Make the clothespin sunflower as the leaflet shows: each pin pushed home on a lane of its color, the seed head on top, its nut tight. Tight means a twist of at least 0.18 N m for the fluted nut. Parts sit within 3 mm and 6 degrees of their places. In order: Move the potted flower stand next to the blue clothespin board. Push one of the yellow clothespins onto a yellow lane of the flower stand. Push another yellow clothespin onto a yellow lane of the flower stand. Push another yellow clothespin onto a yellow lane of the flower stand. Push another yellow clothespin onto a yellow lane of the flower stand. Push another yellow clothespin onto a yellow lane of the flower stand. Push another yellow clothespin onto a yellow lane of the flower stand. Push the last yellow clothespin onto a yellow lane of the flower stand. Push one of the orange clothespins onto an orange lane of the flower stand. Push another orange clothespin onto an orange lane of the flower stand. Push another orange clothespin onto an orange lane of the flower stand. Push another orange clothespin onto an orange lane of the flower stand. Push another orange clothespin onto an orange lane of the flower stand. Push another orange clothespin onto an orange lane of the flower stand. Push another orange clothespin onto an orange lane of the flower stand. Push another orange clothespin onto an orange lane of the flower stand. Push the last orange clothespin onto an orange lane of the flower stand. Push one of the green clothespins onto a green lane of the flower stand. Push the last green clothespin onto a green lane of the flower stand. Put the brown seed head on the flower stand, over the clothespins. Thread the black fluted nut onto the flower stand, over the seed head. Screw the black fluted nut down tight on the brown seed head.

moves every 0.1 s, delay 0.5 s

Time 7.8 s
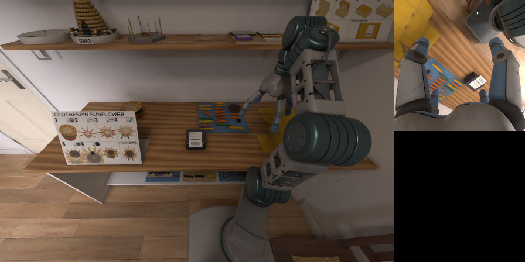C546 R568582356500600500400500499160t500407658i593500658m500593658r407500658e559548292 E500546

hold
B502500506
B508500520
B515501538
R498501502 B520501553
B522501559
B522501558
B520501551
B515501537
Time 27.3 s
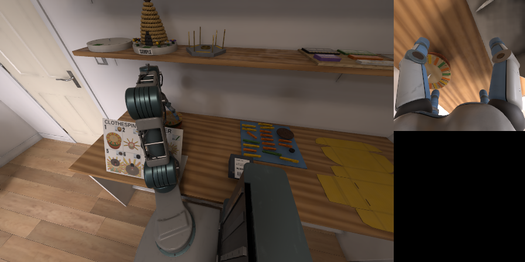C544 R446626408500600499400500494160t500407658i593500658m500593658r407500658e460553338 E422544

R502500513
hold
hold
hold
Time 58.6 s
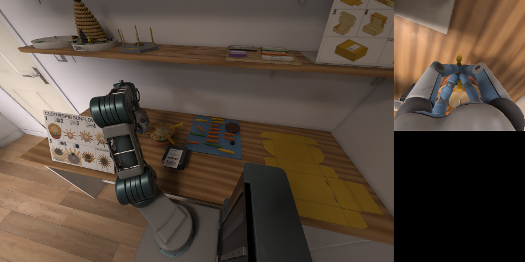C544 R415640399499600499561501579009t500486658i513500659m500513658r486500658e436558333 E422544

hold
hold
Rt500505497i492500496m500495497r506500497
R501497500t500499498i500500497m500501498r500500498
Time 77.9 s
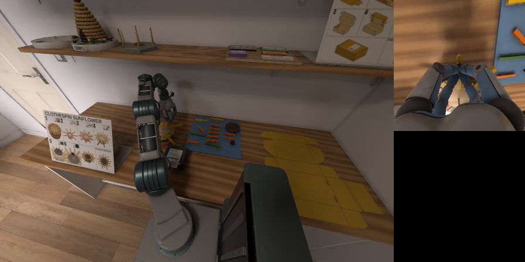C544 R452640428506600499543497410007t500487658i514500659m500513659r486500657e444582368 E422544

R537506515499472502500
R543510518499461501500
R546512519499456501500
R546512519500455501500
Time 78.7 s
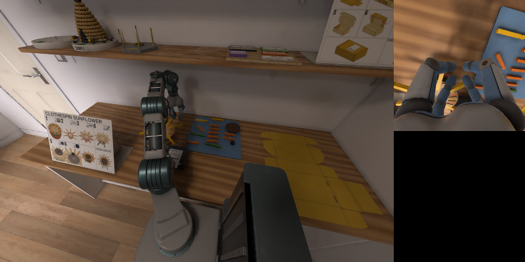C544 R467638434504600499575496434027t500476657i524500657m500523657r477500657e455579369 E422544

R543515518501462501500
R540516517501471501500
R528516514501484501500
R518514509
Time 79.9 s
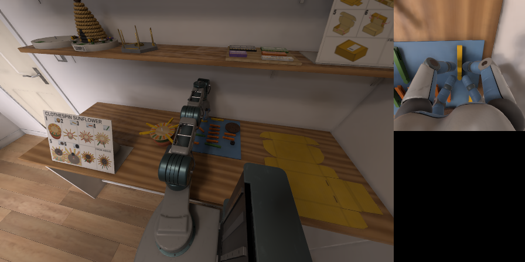C544 R509654451501600502585499553028t500476657i523500657m500523657r477500657e492598380 E422544

R501511500t500504500i495500500m500496500r504500500
R499506500t500504500i495500500m500495500r504500500
Rt500504500i495500500r504500500
Rt500504500i495500500m500495500r504500500
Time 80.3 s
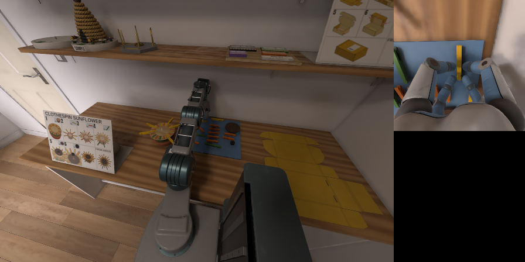C544 R509654451500600502585499553028t500476657i523500657m500523657r477500657e492599380 E422544

Rt500504500i495500500m500495500r504500500
Rt500504500i495500500m500495500r504500500
Rt500504500i495500500m500495500r504500500
Rt500499500i500500499m500498500r500500501
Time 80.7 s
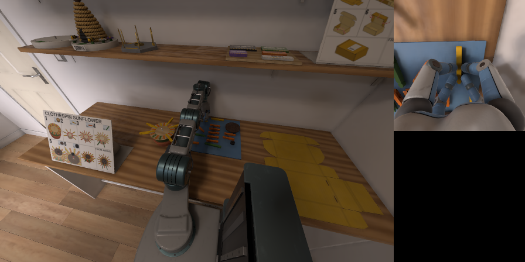C544 R510658451500600502585499553019t500481657i518500657m500519657r481500657e491603381 E422544

R500501500t500504497i493500496m500493496r506500496
Rt500509495i486500492m500487492r513500492
Rt500512494i481500489m500482489r519500489
Rt500512494
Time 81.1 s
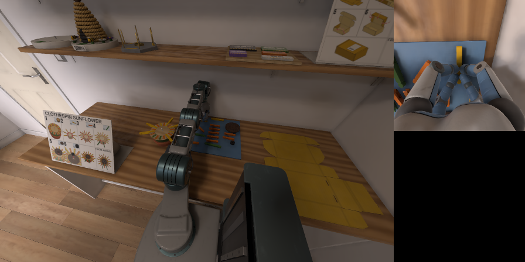C544 R510658451501600502585499553009t500486657i513500658m500513657r485500657e491602381 E422544

R499499500
R498490499
R496480498
R486475494
R475477491e482466489
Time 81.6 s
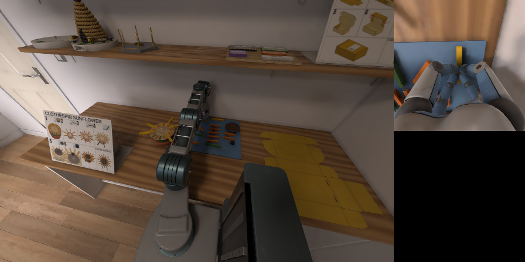C544 R510658451500600502585499553008t500486657i513500658m500513658r485500657e491603381 E422544

R466479489500496500500e480461484
R465479485500484500500e478461482
R462481485499471500500e476470483
R461484486499461500500e477477485
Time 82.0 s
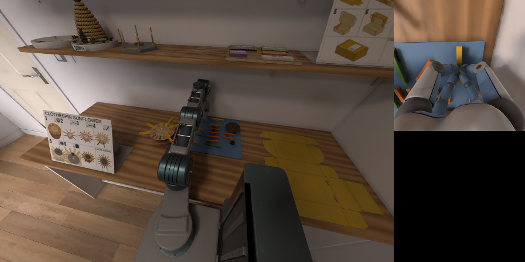C544 R509654451501600502585499553008t500486657i513500658m500513658r485500658e491598380 E422544

R464486487499456500500
R465488488499454500500
R464489489499453500500
R464490489499453500500
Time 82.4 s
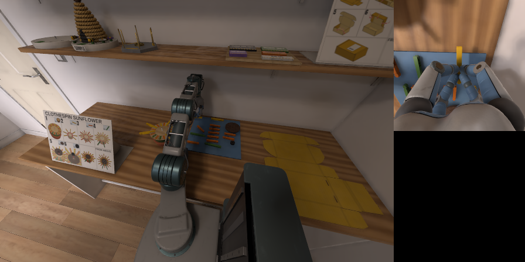C544 R496645446500600502579498561008t500486657i513500658m500513658r486500657e482583374 E422544

R464492489499453500500
R462494490499453500500
R462495492500453501500
R462497493500453501500
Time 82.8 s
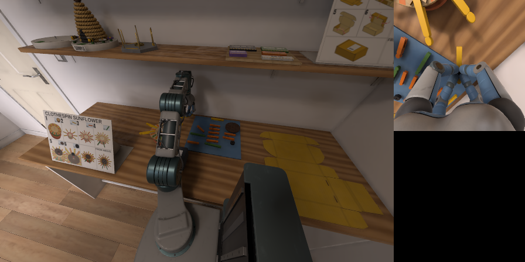C544 R480639441500600501528499596008t500486657i513500658m500513658r486500657e473574368 E422544

R460498494500457501500
R452498496499468500500
R449499500500480500500
R455503508500491500500
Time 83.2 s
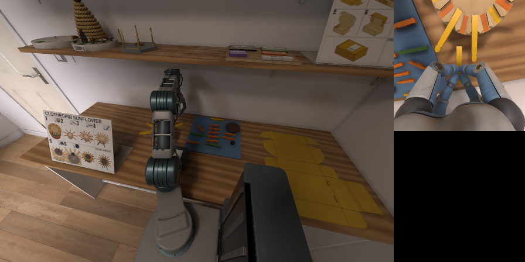C544 R464635436500600500459500591008t500486657i513500658m500513658r486500657e466569364 E422544

R468509513500498499500
R483517510500500500500
R494519504
R500511501
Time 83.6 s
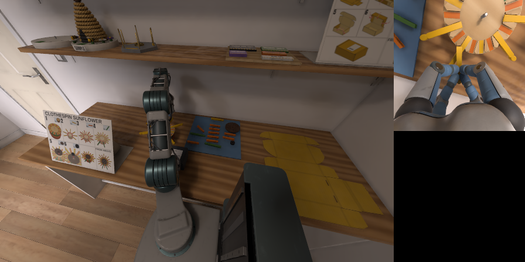C544 R446634434499600499414499551007t500486657i513500658m500513658r486500657e459569363 E422544

R501503501500501501500
R499500500
hold
hold
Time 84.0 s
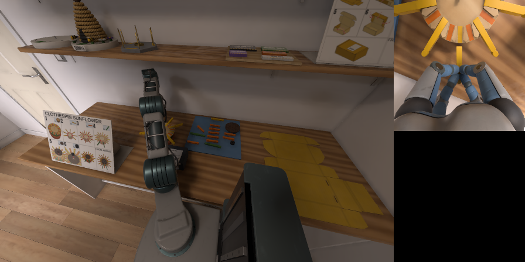C544 R431638437500600499410500543007t500487657i513500658m500513658r487500657e452579369 E422544

R501500498t500510494i483500490m500484490r515500491
R503499497500499500500t500508496i486500492m500486492r512500493
R503499495t500506497i488500494m500488494r510500495
R502499493500500501500i489500495m500490495r508500496
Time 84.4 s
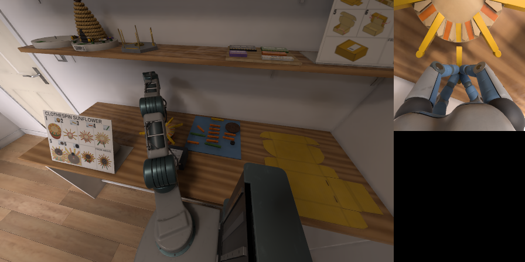C544 R431640438499600499410499544007t500487657i513500658m500513658r487500657e452579369 E422544

R503500491t500505498i490500495m500491495r507500496
R505500489500500501500t500504498i491500495m500492495
R504499487i492500496m500492496r506500497
R504499486m500493496
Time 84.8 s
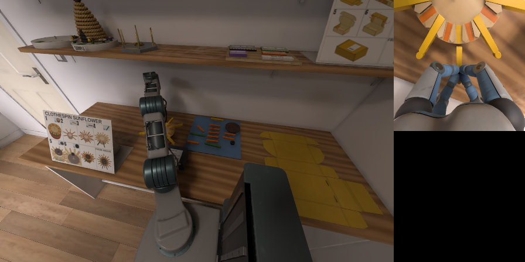C544 R431640437499600499410499543007t500487657i513500658m500513658r487500657e452578369 E422544

R504500488t500503498r505500497
R504500490i493500496
R503500494
R501499497t500503499m500494497r505500498
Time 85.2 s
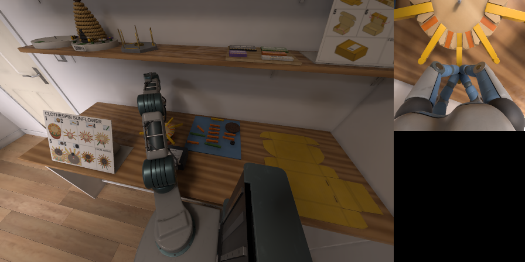C544 R433640433497600499410498543007t500487657i513500658m500513657r487500657e453572364 E422544

hold
Ri493500497
R500500499
hold
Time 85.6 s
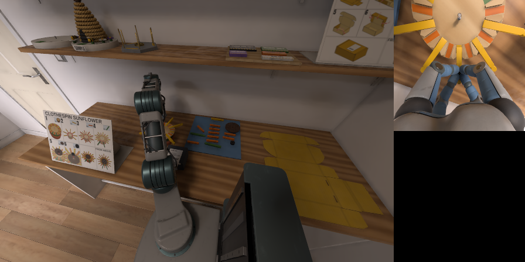C544 R435640428497600499410498543007t500487657i513500658m500513657r487500657e454567359 E422544

hold
R500499500t500500499i497500498m500498498r501500499
R500497500t500494500i505500499m500505499r495500500
R502488500t500491501i510500500m500510500r490500501
R507481501t500491501i511500500m500511501r490500501
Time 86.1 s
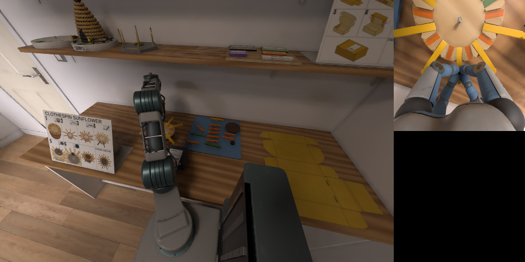C544 R435640427497600499410498543007t500486657i513500658m500513657r487500657e454567359 E422544

R522487505500497500500i507500501m500507501
R538496509501494500500i503500500r497500500
R553502513503489500500
R561504514504484499500
R564506514504481498500
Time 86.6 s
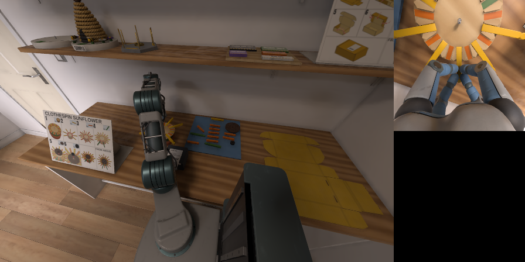C544 R435638427497600499410498543016t500482657i516500657m500516657r483500657e454566358 E422544

R564506514504480497500
R563507515504479497500
R563507515504479497500
R563509515504479496500
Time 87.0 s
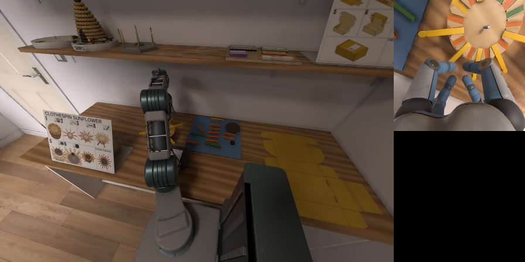C544 R450635431497600501406497534028t500476658i523500657m500523658r477500658e462565359 E422544

R563510514504480496500
R563511514504480496500
R563512515504480496500
R563513515504480495500
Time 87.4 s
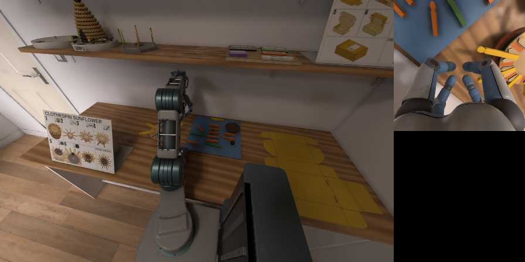C544 R478638438499600506400499505028t500476658i523500657m500523658r477500658e475566362 E422544

R561514514504482495500
R555516513503487497500
R547517512502493498500
R533516509
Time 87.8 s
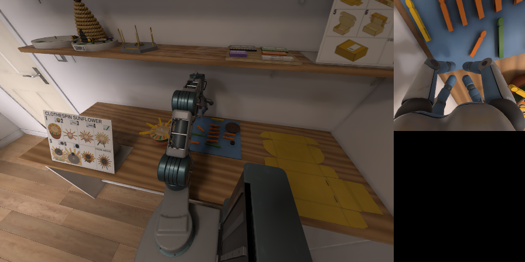C544 R505642444502599511403504475028t500476658i523500657m500523658r477500658e489572366 E422544

R518514505
R508508502501500500500
hold
hold
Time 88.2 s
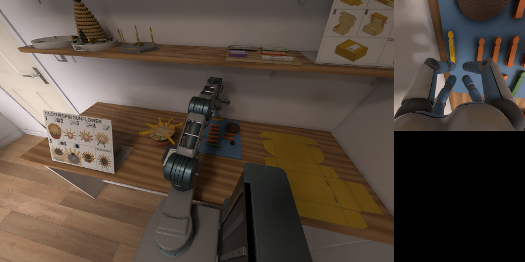C544 R531648450504599516414511451028t500476658i523500657m500523658r477500658e505583371 E422544

hold
R500507502t500505500i495500500m500495500r505500500
R501513503500501500500
R500511502t500505500m500495500r505500500
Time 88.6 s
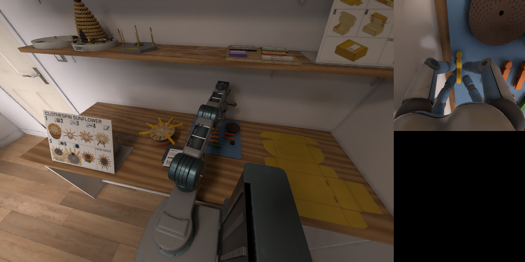C544 R541654452504598517415512449028t500476658i523500657m500523658r477500658e513594374 E422544

R500505501t500505500i495500500m500495500r505500500
Rt500505500i495500500m500495500r505500500
Rt500505500i495500500m500495500r505500500
Rt500506500i495500500m500495500r505500500
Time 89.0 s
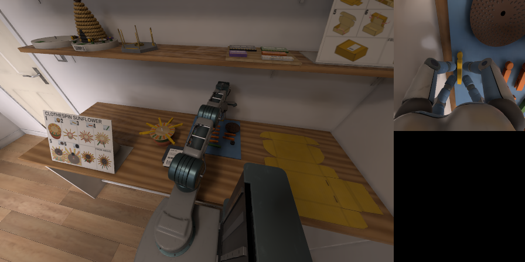C544 R541655453504598518415513449027t500477658i523500657m500523658r477500658e513594374 E422544

Rt500506500i495500500m500494500r505500500
Rt500501500i499500500m500494500r501500500
Rt500504497i495500497m500495497r506500497
Rt500509494i488500493m500488492r513500492
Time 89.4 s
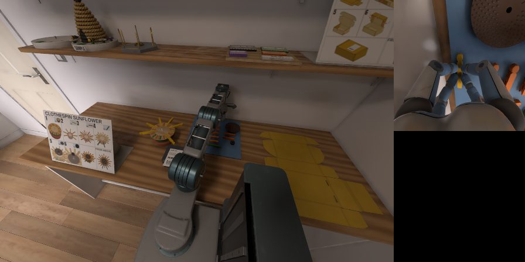C544 R542658453504598517414512450014t500484658i517500657m500516658r483500658e513596375 E422544

Rt500513492i482500489m500482488r519500488
Rt500514492i481500489m500481488r520500488
hold
R500499500
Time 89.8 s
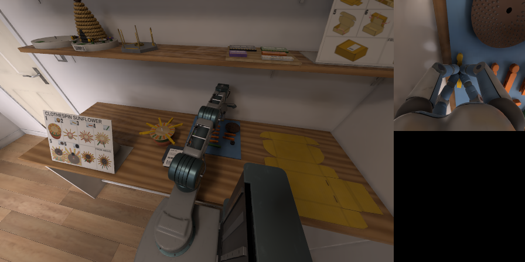C544 R542658453504598518414513450007t500487659i514500658m500513659r486500659e513596375 E422544

R499491499
R497482497
R488477490
R478478480499499500500e473455485
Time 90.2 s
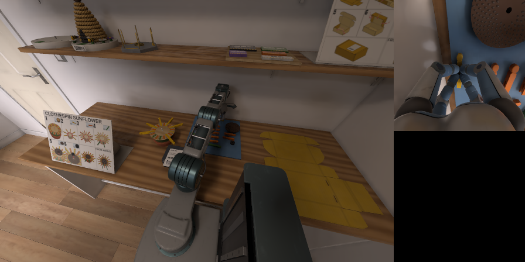C544 R542658453504598517414512450008t500487658i514500658m500513658r486500658e513596375 E422544

R467478470498499500500e464449477
R460481463498499500500
R457484459497498500500
R455485458497498500500
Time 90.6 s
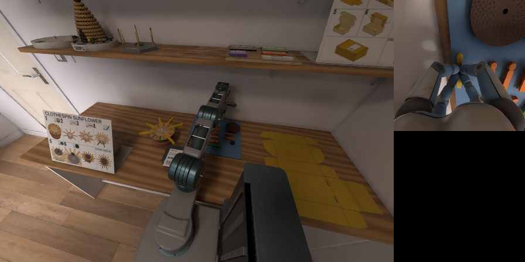C544 R541654453504598518414513450008t500487658i514500658m500513658r486500658e513594374 E422544

R454487459497498500500
R454489459496498500500
R454491459496498501500
R454493458497499501500
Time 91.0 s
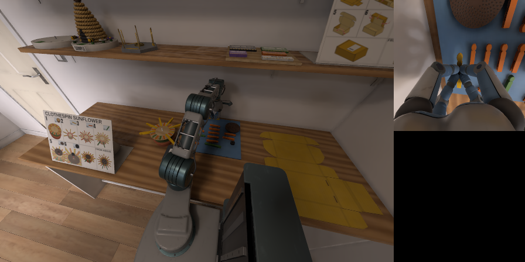C544 R528646441504599517415512449007t500487658i514500658m500513658r486500658e499573364 E422544

R456493458497499501500
R456494460496498500500
R461496465
R467498471
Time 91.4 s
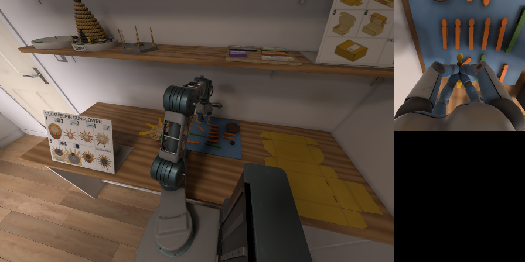C544 R509641424503599514417510446007t500487658i514500658m500513658r486500658e483558349 E422544

R479504480
R489511490499500501500
R496510497
hold
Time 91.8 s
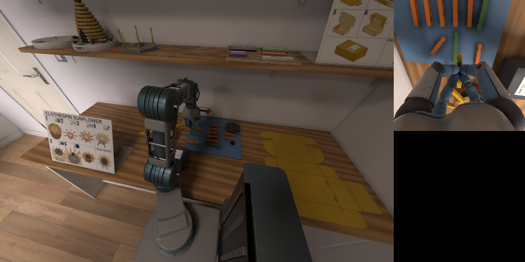C544 R489638406502599511418508444007t500487658i514500658m500513658r486500658e470551332 E422544

hold
hold
R498500500501499500500
R496499500502499500500t500512494i484500491m500484491r517500491
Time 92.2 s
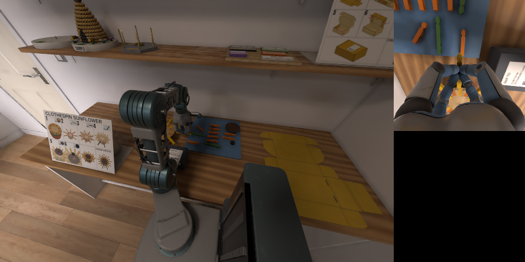C544 R479640397502600510418507443007t500487658i514500658m500513658r486500658e464550324 E422544

R494499501t500510495i487500493m500487493r514500493
R492500502501500500500t500509496i488500494m500488494r512500494
R490500502t500508496i490500494m500490494r511500494
R488500502i491500495m500491495r510500495
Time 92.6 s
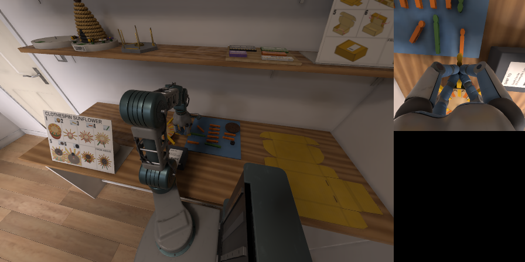C544 R479641396502600509418507443007t500487658i514500658m500513658r486500658e464550324 E422544

R487499503t500507496
R486500503t500507497i492500496m500492496r509500495
R488500502t500506497r509500496
R490500502r508500496
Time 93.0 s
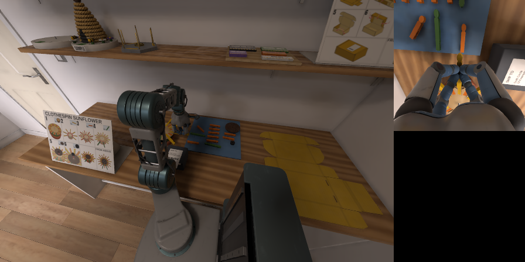C544 R476641397502599511419508443007t500487658i514500658m500513658r486500658e463550323 E422544

R493500501
R496499501i493500497m500493496
hold
hold
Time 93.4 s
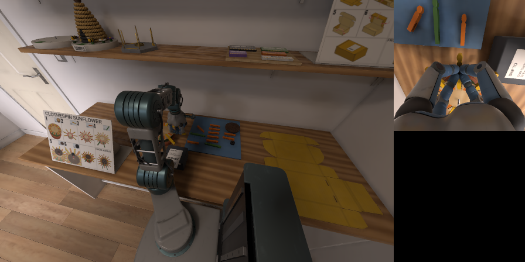C544 R470640398502599511419508443008t500487658i514500657m500513658r486500658e461550324 E422544

Rt500504498i494500497m500494497r506500497
R499497500t500499499i500500499m500501499r500500498
R500489500t500492499i507500499m500508499r493500499
R504483499t500490500i509500500m500510500r491500500
R515492497499501500500i509500501
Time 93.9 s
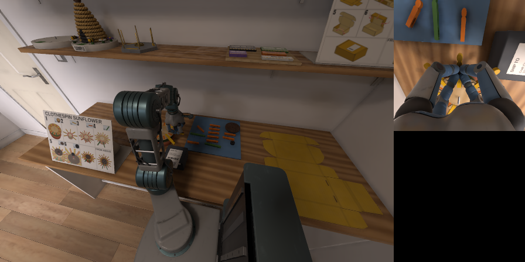C544 R468640398502599511418508443008t500487658i514500658m500513658r486500658e460550324 E422544

R526506496497501501500
R538519495495502501500t500499500r498500500
R546526493494502501500i501500500
R545529493494502501500
R538527494495502501500
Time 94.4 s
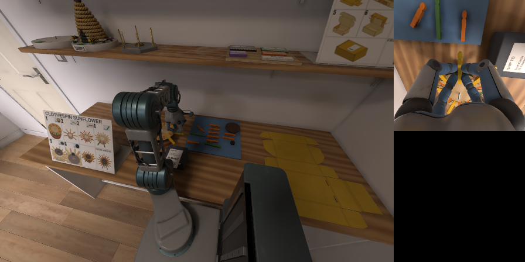C544 R469636398502599512419508443022t500479657i520500657m500520657r480500657e461550323 E422544

R524524496497501500500
R511519497
R503511499
hold
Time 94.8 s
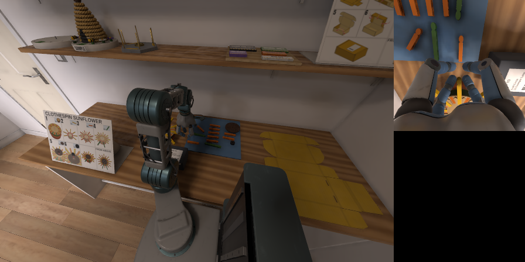C544 R486645395500600504417502444027t500477658i523500658m500523657r477500658e467550328 E422544

hold
hold
R499506500500501500500t500505500i495500500m500495500r505500500
R499513500
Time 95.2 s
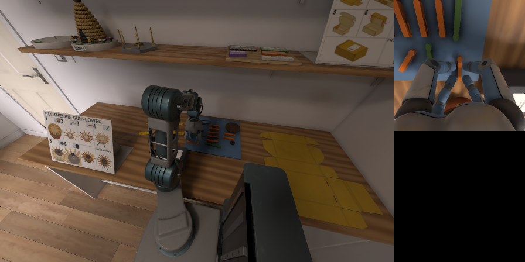C544 R495654394500600500416500445027t500477658i523500658m500523658r477500658e474552335 E422544

R500511500t500506500i495500500m500495500r505500500
R500505499t500506500i494500500m500495500r505500500
Rt500506500i495500500m500495500r505500500
Rt500506500i494500500m500495500r505500500
R500500500t500506500i494500500m500495500r506500500
